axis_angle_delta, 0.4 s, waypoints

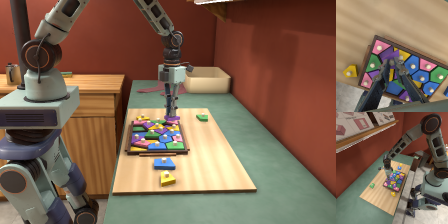R 470 114 97, 0 0 -100, 63 -78 0, 14. Base. Camera 386 -1007 477, 6 94 -32, 100 -6 2

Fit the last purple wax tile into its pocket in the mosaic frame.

position: -0.7 1.3 -1.8; rotation: 0.17 0.09 0.98 3.2; gripper: 0.9
base: 0.0 0.0 0.0
